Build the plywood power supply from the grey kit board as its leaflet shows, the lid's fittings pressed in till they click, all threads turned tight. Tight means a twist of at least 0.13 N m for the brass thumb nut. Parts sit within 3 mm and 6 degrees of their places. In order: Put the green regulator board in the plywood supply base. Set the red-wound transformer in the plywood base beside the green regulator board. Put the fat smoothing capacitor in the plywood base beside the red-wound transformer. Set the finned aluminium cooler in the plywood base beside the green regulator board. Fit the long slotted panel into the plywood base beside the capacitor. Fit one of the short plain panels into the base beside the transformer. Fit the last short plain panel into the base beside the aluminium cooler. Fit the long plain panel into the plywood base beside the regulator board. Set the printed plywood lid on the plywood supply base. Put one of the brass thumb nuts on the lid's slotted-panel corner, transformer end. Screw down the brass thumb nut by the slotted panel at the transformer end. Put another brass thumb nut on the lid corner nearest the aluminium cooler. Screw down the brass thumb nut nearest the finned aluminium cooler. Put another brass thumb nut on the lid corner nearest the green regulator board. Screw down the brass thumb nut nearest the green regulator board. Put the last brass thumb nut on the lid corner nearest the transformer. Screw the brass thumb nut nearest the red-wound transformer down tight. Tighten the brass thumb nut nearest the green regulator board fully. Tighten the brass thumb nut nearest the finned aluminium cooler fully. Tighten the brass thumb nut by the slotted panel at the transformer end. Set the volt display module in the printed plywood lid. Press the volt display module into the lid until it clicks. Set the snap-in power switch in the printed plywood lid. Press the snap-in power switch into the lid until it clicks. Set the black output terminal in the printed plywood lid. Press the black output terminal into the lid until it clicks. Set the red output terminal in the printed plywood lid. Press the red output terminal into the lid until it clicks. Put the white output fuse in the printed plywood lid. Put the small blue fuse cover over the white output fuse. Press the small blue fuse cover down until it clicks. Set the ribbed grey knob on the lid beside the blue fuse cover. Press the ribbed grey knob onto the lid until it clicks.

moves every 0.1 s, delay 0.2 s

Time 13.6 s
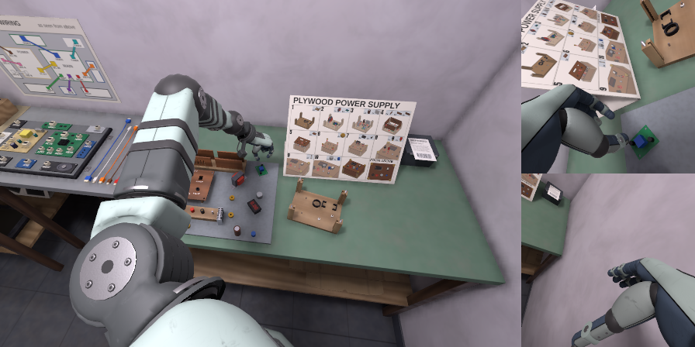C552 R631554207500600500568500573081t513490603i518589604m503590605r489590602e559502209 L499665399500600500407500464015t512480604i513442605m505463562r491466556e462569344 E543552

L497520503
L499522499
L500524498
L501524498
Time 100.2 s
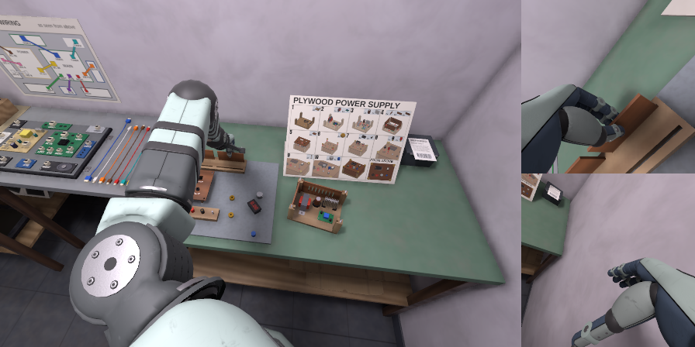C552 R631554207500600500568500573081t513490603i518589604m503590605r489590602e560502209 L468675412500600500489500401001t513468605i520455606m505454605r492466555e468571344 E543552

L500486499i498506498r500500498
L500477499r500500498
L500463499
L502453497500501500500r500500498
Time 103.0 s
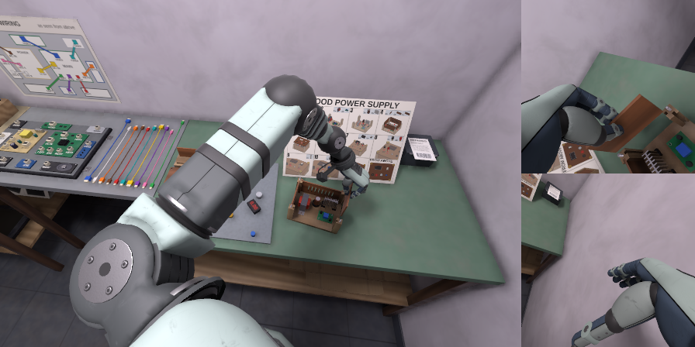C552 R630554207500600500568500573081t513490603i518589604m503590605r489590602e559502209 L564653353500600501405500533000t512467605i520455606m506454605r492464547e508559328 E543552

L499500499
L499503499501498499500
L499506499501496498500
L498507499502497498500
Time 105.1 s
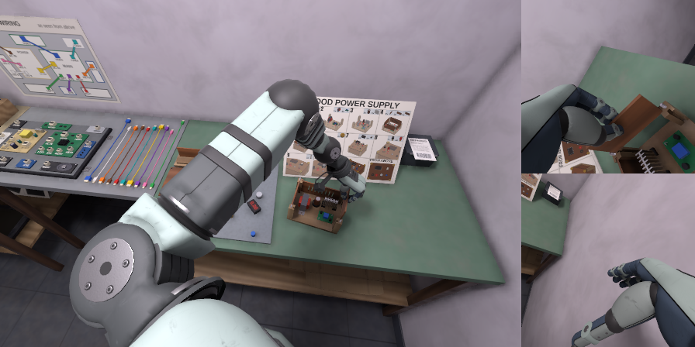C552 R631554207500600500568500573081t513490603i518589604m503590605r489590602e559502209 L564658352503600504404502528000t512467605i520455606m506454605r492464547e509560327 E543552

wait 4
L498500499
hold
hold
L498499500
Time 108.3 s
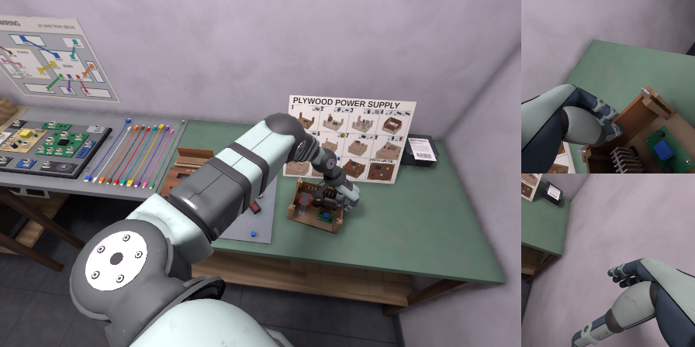C552 R631554207500600500568500573081t513490603i518589604m503590605r489590602e559502209 L565674353500600496404501527000t512467605i520455606m506454605r492464547e507578330 E543552

L499500500
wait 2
Lt500493497i499504498m499502499
Lt500498499i500501499m500501499
Lt500501500i500499500m500499500
hold
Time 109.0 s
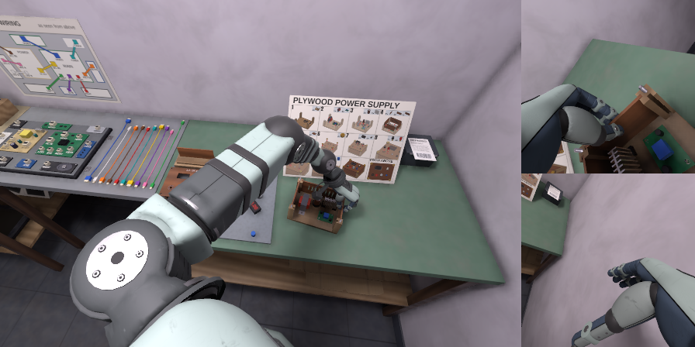C552 R631554207500600500568500573081t513490603i518589604m503590605r489590602e559502209 L565674353500600496404501527000t512467605i520455606m506454605r492464547e507579331 E543552

Lt500501500i500499500m500499500
Lt500501500i500499500m500499500
Lt500503500i500497500m500497500
Lt500506500i500493500m500494500r500501502
Lt501506500m500494500r500501504
Lm500496500r500501504
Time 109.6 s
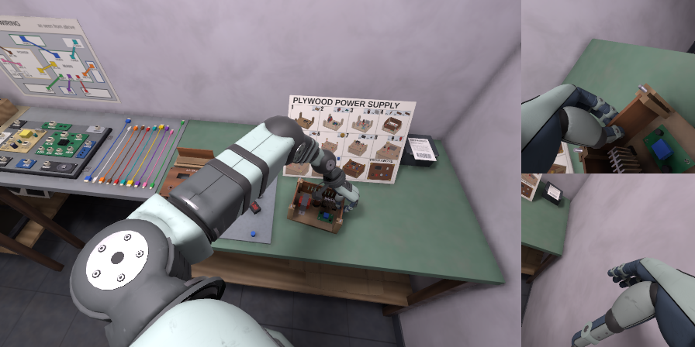C552 R631554207500600500568500573081t513490603i518589604m503590605r489590602e559502209 L565675353500600496404501527005t512470605i520453606m506452605r492464547e507579331 E543552

Lt501502500r500501505
Lr500501504
Lr500501504
L499497499
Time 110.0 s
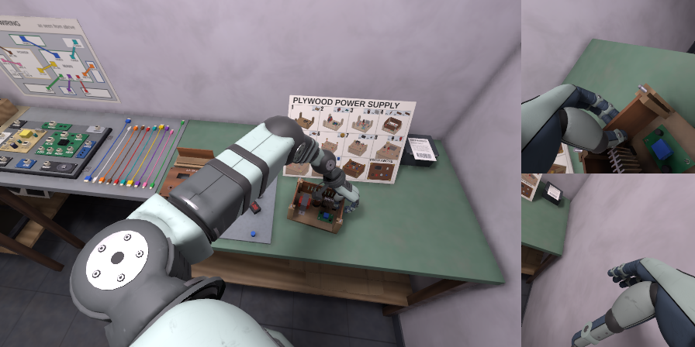C552 R631554207500600500568500573081t513490603i518589604m503590605r489590602e559502209 L565675353500600496404501527016t513475605i520447606m506446605r492465552e507579331 E543552

L499494499
L498486499t500499500
L496479500500499500500
L486476506500495500500
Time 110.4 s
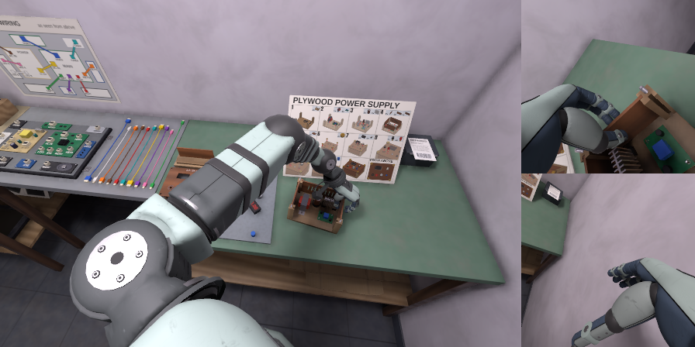C552 R631554207500600500568500573081t513490603i518589604m503590605r489590602e559502209 L565674353500600496404501527016t513475605i520446606m506446605r492466555e507578331 E543552

L473478512500490500500
L455486521501484500500
L443493527501479501500
L439498530500478501500
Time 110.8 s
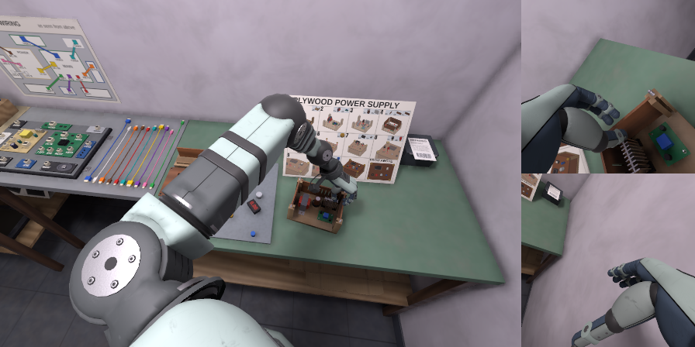C552 R630554207500600500568500573081t513490603i518589604m503590605r489590602e559502209 L559665356501600496402501520015t513474605i520446606m506446605r492466555e505567332 E543552

L441498529500478500500
L441498528501478500500
L442498527501478501500
L444498527500479501500
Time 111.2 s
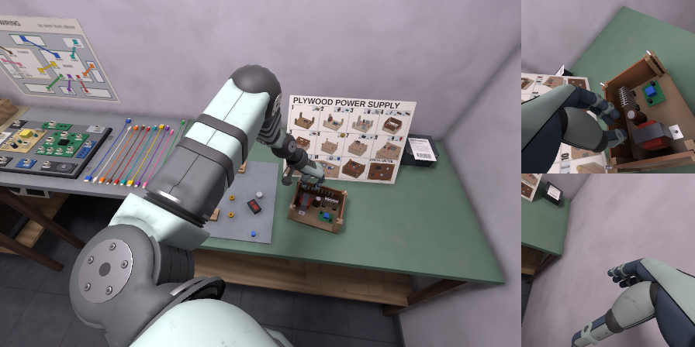C552 R631554207500600500568500573081t513490603i518589604m503590605r489590602e559502209 L535663367501600497401501489015t513474605i520446606m506446605r492466555e494558337 E543552

L442498528500478501500
L442498528501478500500
L443498527501479500500
L443498528501479501500
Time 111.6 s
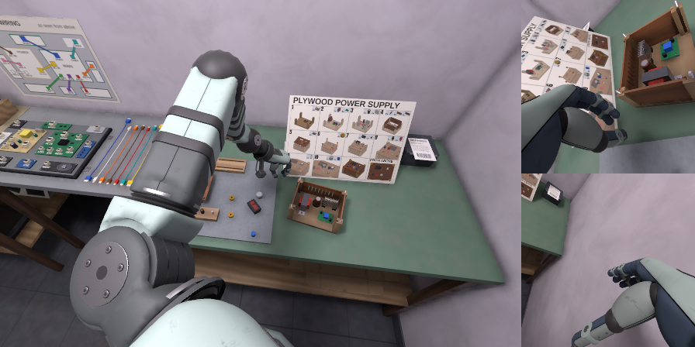C552 R631554207500600500568500573081t513490603i518589604m503590605r489590602e559502209 L511662379501600498409500458015t513474605i520446606m506446605r492466555e480555341 E543552

L444498528500478501500
L443498528500478500500
L442498528501478501500
L440498528501477501500
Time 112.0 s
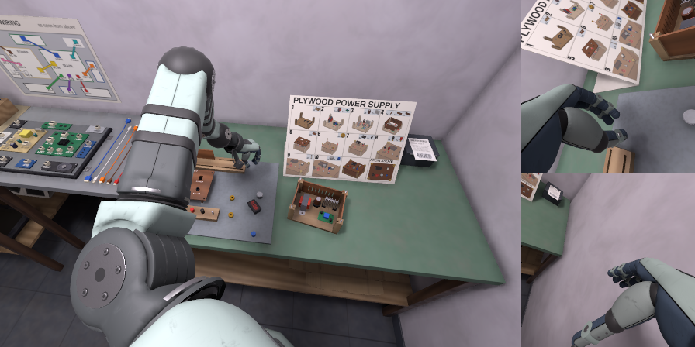C552 R631554207500600500568500573081t513490603i518589604m503590605r489590602e560502209 L487662391501600499427500431015t513474605i520446606m506446605r492466555e467555342 E543552

L440497529501476501500
L439498529500476501500
L443498528500478501500
L446498526501479500500
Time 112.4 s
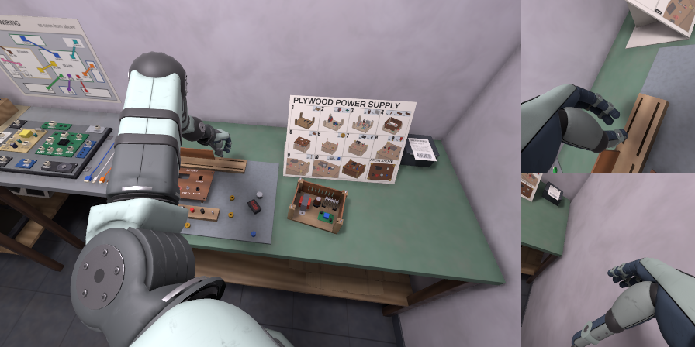C552 R631554207500600500568500573081t513490603i518589604m503590605r489590602e560503209 L461662403500600500454500411015t513474605i520446606m506446605r492466555e455558342 E543552

L453497522501482500500
L467498515500487501500
L482498508500493501500
L494498502
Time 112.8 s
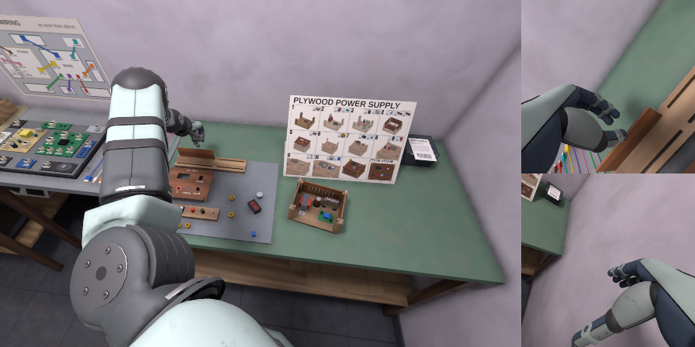C552 R631553207500600500568500573081t513490603i518589604m503590605r489590602e560502209 L438661413500600500483500402015t513474605i520446606m506446605r492466555e446564342 E543552

hold
L501498498501500500500
hold
hold
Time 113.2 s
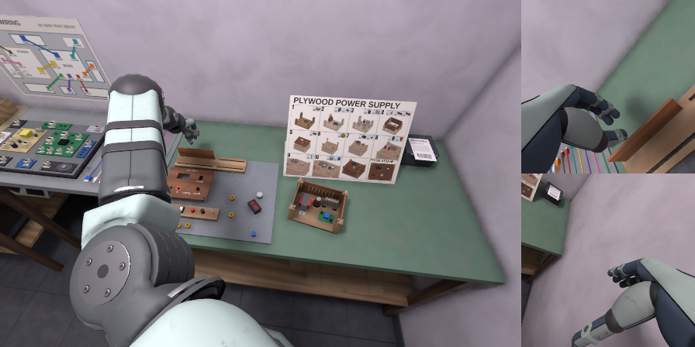C552 R631554207500600500568500573081t513490603i518589604m503590605r489590602e560503209 L434661416500600499489499401015t513474605i520446606m506446605r492466555e445566341 E543552

L500499499
hold
L500501498
L500505498
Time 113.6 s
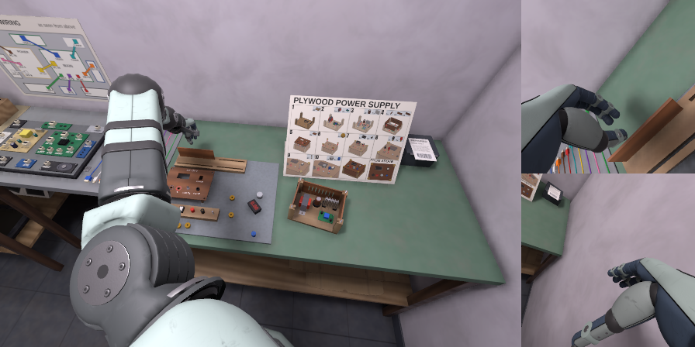C552 R631554207500600500568500573081t513490603i518589604m503590605r489590602e560503209 L434661416500600500489500401015t513474605i520446606m506446605r492466555e445566341 E543552

L500512497
L500520497
L500525497
L499524498
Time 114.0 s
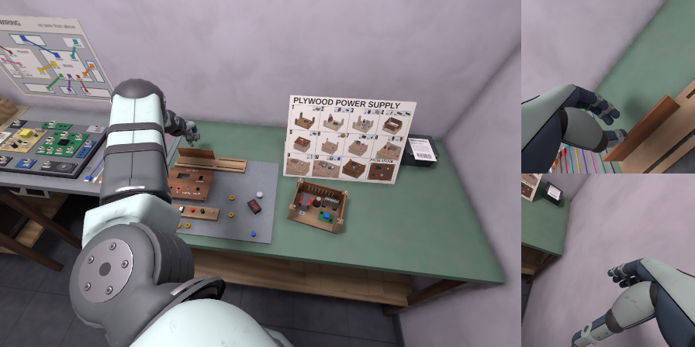C552 R631554207500600500568500573081t513490603i518589604m503590605r489590602e560503209 L434665415500600500489500401015t513474605i520446606m506446605r492466555e445569342 E543552

L499518498
L500511498
L501505498
hold
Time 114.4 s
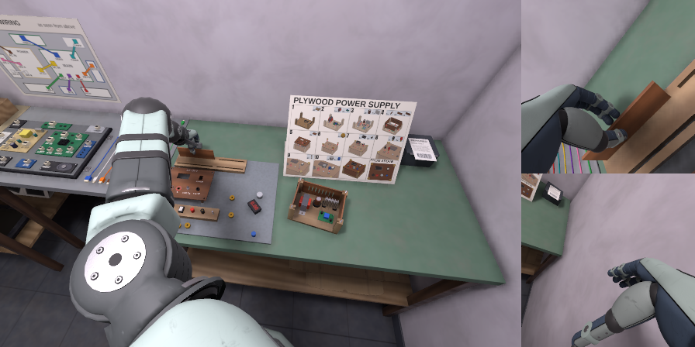C552 R631553207500600500568500573081t513490603i518589604m503590605r489590602e560502208 L433674415500600500489500401015t513474605i520446606m506446605r492466555e445578342 E543552

hold
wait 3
L501498498
hold
hold
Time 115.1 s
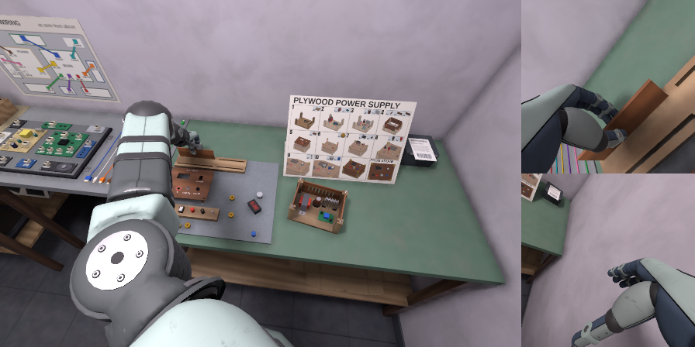C552 R631554207500600500568500573081t513490603i518589604m503590605r489590602e560503209 L434675415500600500489500401015t513474605i520446606m506446605r492466555e445580342 E543552

hold
Lt500495500i500505500m499503500
Lt500494500i500506500m499505500
Lt500494499i500507499
Lt500494499i500507499m500505500
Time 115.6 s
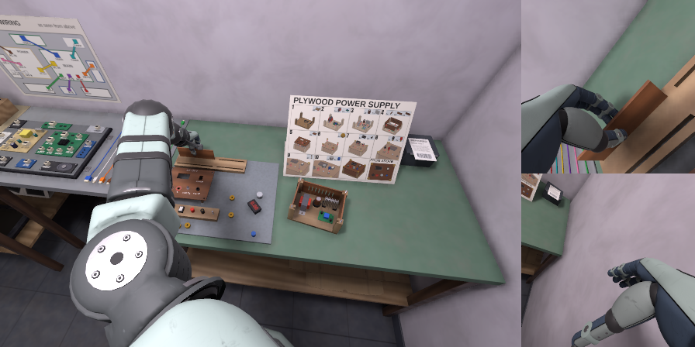C552 R631554207500600500568500573081t513490603i518589604m503590605r489590602e560503209 L434675415500600500489500401014t513474605i520447606m506447605r492466555e445580342 E543552

Lt500495500i500506500m500505500
Lt500501500i500501500m500505500
Li500500499m500505500
Lt500495498i499505498m500501499
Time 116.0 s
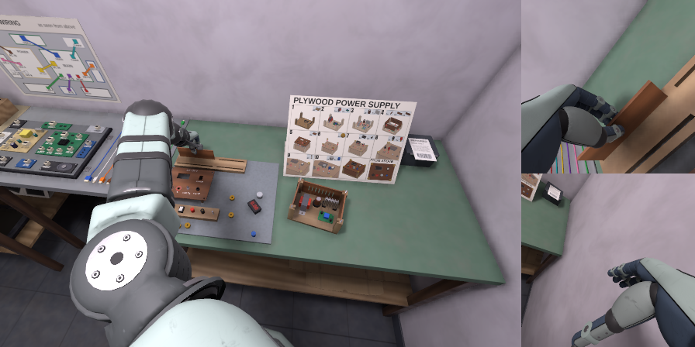C552 R631554207500600500568500573081t513490603i518589604m503590605r489590602e560503209 L434675415500600500489500401002t513468605i520454606m505453605r492466555e445580342 E543552

Lt501489497i499506498m500501499r500499498
Lt501487496m500501498r500500497
L500497499m500503498
L500496498t500490497i498507498r500500498
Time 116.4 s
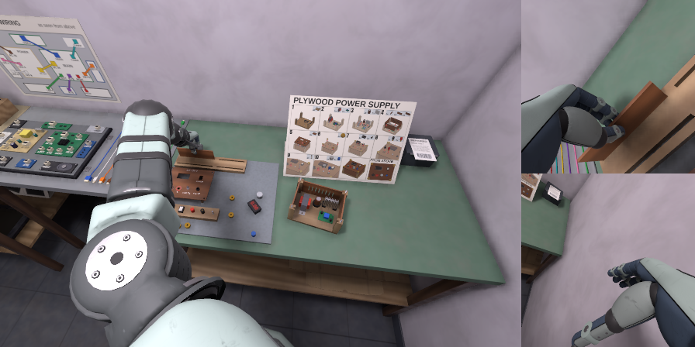C552 R631554207500600500568500573081t513490603i518589604m503590605r489590602e560503209 L434675415500600500489500401001t513468605i520455606m505455605r492466555e445580342 E543552

L500491498r500500498
L500484499i498507497r500500498
L500473499
L501459499r500500498
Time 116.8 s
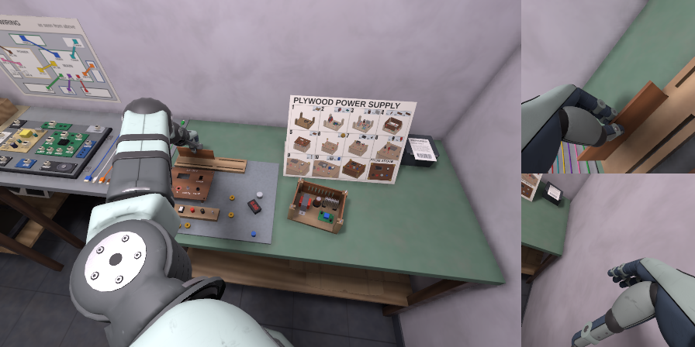C552 R631553207500600500568500573081t513490603i518589604m503590605r489590602e560503209 L434674415500600500489500401000t513467605i520455606m505454605r492466552e445578342 E543552

L505453496500501500500
L511455492
L522467484499502500500t502490496i499505498r500499498
L537481474
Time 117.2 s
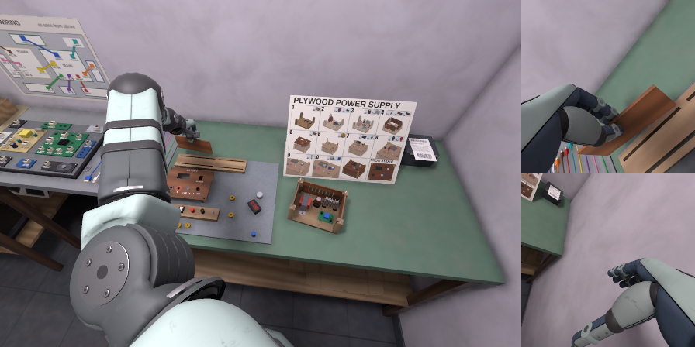C552 R631553207500600500568500573081t513490603i518589604m503590605r489590602e560503208 L435659415500600500489500401000t512467605i520456606m505454605r492466550e445563341 E543552

L547493467500503500500
L551497464500503500500
L551499464500503500500t502490497r499499499
L550499465500503500500
